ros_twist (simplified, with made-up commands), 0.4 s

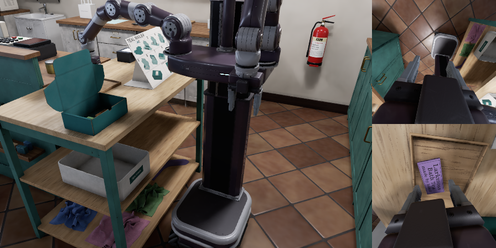R 52 -731 54, 0 0 -100, -26 97 0, 71. L 360 209 200, -11 0 -99, 0 -100 0, 70. Base. Camera 1185 407 602, -78 -39 -49, -44 90 0

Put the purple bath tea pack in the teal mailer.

right_twist: {linear: {x: -0.002, y: -0.001, z: -0.075}, angular: {x: -0.01, y: -0.01, z: 0.00}}
right_gripper: {position: 0.055}
left_twist: {linear: {x: 0.000, y: -0.001, z: 0.000}, angular: {x: 0.00, y: 0.00, z: 0.00}}
left_gripper: {position: 0.070}
cmd_vel: {linear: {x: 0.000, y: 0.000}, angular: {z: 0.000}}
